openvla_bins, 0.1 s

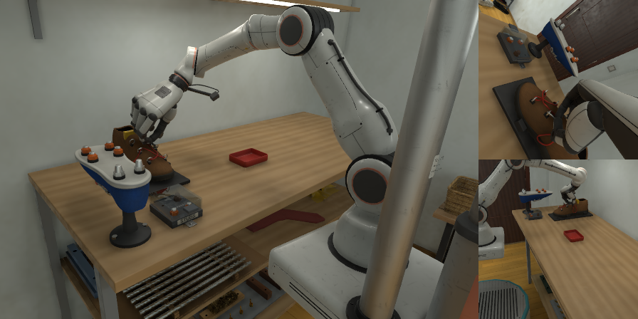R -283 -53 1013, -41 79 45, -45 25 -86, 0, tips 24 57 155, 26 74 157, 9 62 95, -14 59 85, -30 57 77. Base. Camera 445, 4 -93 -37

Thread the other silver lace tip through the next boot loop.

129 129 127 128 128 128 0 128 128 128 128 128 128 128 128 128 128 128 128 128 128 128 128 128 128
